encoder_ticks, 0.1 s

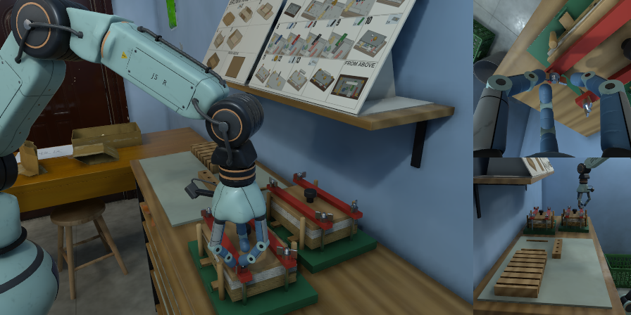R joints 60 34 82 8 60 -57, 276 -491 138, 0 1 -100, 99 -12 -1, 26, tips 0 -18 145, 19 26 147, -12 -4 141. Torso joints 268. Base. Camera -61 -865 513, 63 69 -35, 73 -68 -4
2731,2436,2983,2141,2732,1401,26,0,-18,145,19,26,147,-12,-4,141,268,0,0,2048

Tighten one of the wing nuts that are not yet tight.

2698,2411,2981,2135,2756,1274,6,0,-18,146,21,12,147,-14,8,147,268,0,0,2048
